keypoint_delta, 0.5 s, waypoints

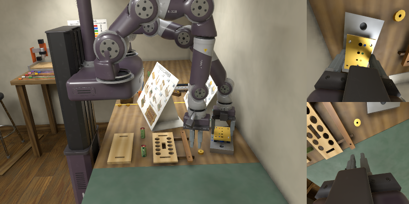R 148 517 801, 0 100 0, 97 0 -25, 18. L 303 574 986, 0 100 0, -97 0 25, 74. Base. Camera 1488, -1 39 92, 100 3 0

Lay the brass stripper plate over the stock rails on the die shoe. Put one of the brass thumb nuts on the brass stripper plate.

R500500500500500500500500500 L500502500512500497488499503 B500500500
